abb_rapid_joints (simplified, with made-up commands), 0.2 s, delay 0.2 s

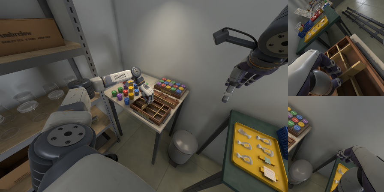R joints 117 21 -85 100 -99 93 -101, 519 -1 336, 0 0 -100, 100 0 0, 96, tips 15 -12 123, 21 106 124, 4 106 125, -13 107 122, -28 104 102. L joints 63 66 -66 80 123 -78 -82, 517 354 59, 1 -11 -99, -3 99 -11, 0, tips 15 -41 123, 24 -53 125, 6 -53 125, -9 -40 59, -18 -34 61. Torso joints 643. Base. Camera 115 54 544, 58 49 -65, 64 -77 0
T_ROB_R: MoveAbsJ [116.8,20.6,-85.0,100.5,-99.2,93.0,-100.8], v10, fine, tool0;
T_ROB_R: g_MoveTo 96.0;
T_ROB_R: Set_thumb [15.0,-12.0,123.1];
T_ROB_R: Set_index [21.1,105.6,124.2];
T_ROB_R: Set_middle [4.0,106.3,125.3];
T_ROB_R: Set_ring [-12.5,106.7,121.6];
T_ROB_R: Set_little [-28.1,104.3,102.2];
T_ROB_L: MoveAbsJ [63.2,66.1,-66.4,80.4,122.8,-78.2,-82.1], v10, fine, tool0;
T_ROB_L: g_MoveTo 0.0;
T_ROB_L: Set_thumb [15.2,-40.8,123.4];
T_ROB_L: Set_index [24.2,-52.9,125.4];
T_ROB_L: Set_middle [6.5,-53.4,125.2];
T_ROB_L: Set_ring [-9.2,-40.0,59.4];
T_ROB_L: Set_little [-18.2,-34.4,61.3];
Set_torso [643.1];
Set_base [0.0,0.0,0.0];

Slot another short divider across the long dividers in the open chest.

T_ROB_R: MoveAbsJ [116.7,20.4,-85.1,100.1,-99.2,93.0,-100.9], v10, fine, tool0;
T_ROB_L: MoveAbsJ [62.0,65.6,-66.7,79.5,122.6,-77.6,-83.3], v30, fine, tool0;
T_ROB_L: Set_thumb [21.1,-77.3,101.4];
T_ROB_L: Set_index [18.3,-32.5,115.1];
T_ROB_L: Set_middle [4.0,-34.1,113.4];
T_ROB_L: Set_ring [-9.4,-40.0,58.8];
T_ROB_L: Set_little [-17.1,-34.6,61.5];
